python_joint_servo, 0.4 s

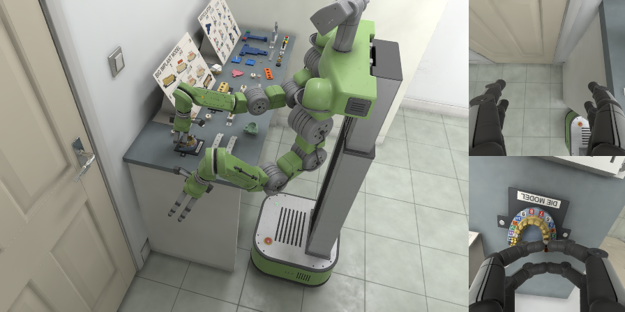R joints -33 38 38 37 128 134 59, 595 119 48, 13 3 -99, -24 97 0, 2, tips 18 -10 131, 18 9 131, -18 6 130, -18 -6 130. L joints 47 -11 74 77 127 165 162, 443 460 126, 46 0 -89, 0 -100 0, 126, tips 18 74 147, 18 -74 147, -18 -74 147, -18 74 147. Torso joints 565. Base. Camera 116 1126 1085, 16 -68 -71, -96 -26 3
right.servo_j([-0.570, 0.657, 0.664, 0.652, 2.232, 2.332, 1.023])
right.gripper.move(0.002)
right.move_thumb(0.018, -0.010, 0.131)
right.move_index(0.018, 0.009, 0.131)
right.move_middle(-0.018, 0.006, 0.130)
right.move_ring(-0.018, -0.006, 0.130)
left.servo_j([0.818, -0.192, 1.285, 1.348, 2.222, 2.880, 2.833])
left.gripper.move(0.126)
left.move_thumb(0.018, 0.074, 0.147)
left.move_index(0.018, -0.074, 0.147)
left.move_middle(-0.018, -0.074, 0.147)
left.move_ring(-0.018, 0.074, 0.147)
torso.move(0.565)
base.move(0.000, 0.000, 0.000)

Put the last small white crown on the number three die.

right.servo_j([-0.568, 0.655, 0.649, 0.659, 2.245, 2.314, 1.034])
right.gripper.move(0.000)
right.move_thumb(0.018, -0.004, 0.128)
right.move_index(0.018, -0.001, 0.126)
right.move_middle(-0.018, -0.001, 0.126)
right.move_ring(-0.018, 0.000, 0.126)
left.servo_j([0.817, -0.190, 1.283, 1.347, 2.222, 2.880, 2.834])
